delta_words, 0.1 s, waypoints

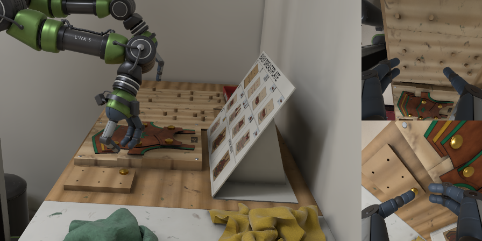R -125 422 955, 0 100 2, 52 -1 86, 24, tips 0 -21 129, 12 20 130, -12 20 131. L -114 350 1423, -1 100 -1, 100 1 -3, 89, tips 0 53 145, 12 -52 147, -12 -53 146. Base. Camera 453, 1 33 94, 100 -4 0

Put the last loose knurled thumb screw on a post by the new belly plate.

R right 8 down 5 near 29 tipnear 1 ccw 33 open 1t500501500i500501500m500501501 L left 1 tipaway 0 open 1t500500500i500499500m500500500 B500500500
